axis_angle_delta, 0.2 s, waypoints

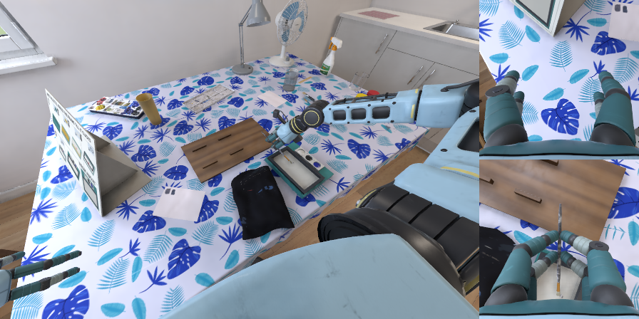R 482 -360 84, 46 26 -85, 50 -87 0, 0, tips 19 -7 131, 19 9 130, -19 8 130, -19 -9 131. L 351 361 122, 46 -21 -86, -42 -91 0, 112, tips 19 66 131, 19 -66 131, -19 -66 131, -19 66 131. Base. Head -26 52. Camera 120 -33 566, 55 -27 -79, -44 -90 0

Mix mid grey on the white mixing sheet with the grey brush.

right position: -0.7 -0.2 0.0; rotation: 0.17 -0.78 0.60 0.1; thumb: 0.0 0.9 -0.4; index: 0.0 -1.7 -0.9; middle: 0.0 -1.8 -1.0; ring: 0.0 2.0 -1.1
left position: 0.0 0.0 0.0
base: 0.0 0.0 0.0
